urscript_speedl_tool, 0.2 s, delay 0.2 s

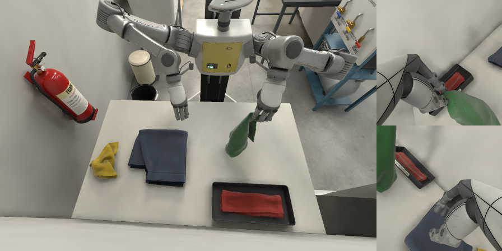R -52 676 447, 2 100 -9, 21 -9 -97, 34, tips 14 25 134, 25 76 136, 6 76 135, -11 77 132. L 232 566 349, -2 100 -6, 27 7 96, 1, tips 16 -37 135, 25 -55 136, 7 -55 137, -12 -51 131. Base. Camera 919, -4 87 49, 100 4 0

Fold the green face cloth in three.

speedl(in_tool([0.000, 0.000, 0.000, 0.00, 0.00, 0.00]), a=5) # right
rq_move(171) # right
set_thumb([0.000, 0.000, 0.000]) # right
set_index([0.000, 0.000, 0.000]) # right
set_middle([0.000, 0.000, 0.000]) # right
set_ring([0.000, 0.000, 0.000]) # right
speedl(in_tool([0.000, 0.000, 0.000, 0.00, 0.00, 0.00]), a=5) # left
rq_move(255) # left
set_thumb([0.000, 0.000, 0.000]) # left
set_index([0.000, 0.000, 0.000]) # left
set_middle([0.000, 0.000, 0.000]) # left
set_ring([0.000, 0.000, 0.000]) # left
set_base([0.000, 0.000, 0.00])
